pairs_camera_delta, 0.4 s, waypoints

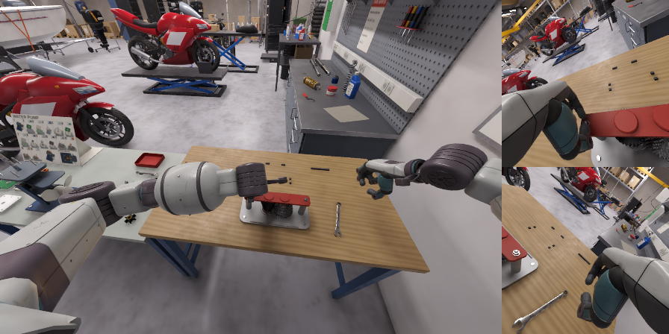R 426 81 619, 1 72 70, -14 -69 71, 8, tips 24 38 133, 26 78 135, 9 54 93. L -14 111 686, 0 71 70, 31 67 -67, 5, tips 24 -40 133, 26 -76 135, 9 -55 92. Base. Camera 670, 0 -72 -70

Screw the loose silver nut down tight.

R: position x=+0 y=+0 z=+0 rotation rx=+0.1 ry=-0.3 rz=+0.1 grip=+1 thumb thumb_x=+0 thumb_y=-1 thumb_z=+0 index index_x=+0 index_y=+0 index_z=+0 middle middle_x=+0 middle_y=+0 middle_z=-1 | L: position x=+0 y=+0 z=+0 rotation rx=+0.0 ry=-0.1 rz=+0.2 grip=-5 thumb thumb_x=+0 thumb_y=-1 thumb_z=+0 index index_x=+1 index_y=+10 index_z=+0 middle middle_x=+0 middle_y=+0 middle_z=-1 | base forward=+0 left=+0 turn_left=+0.0
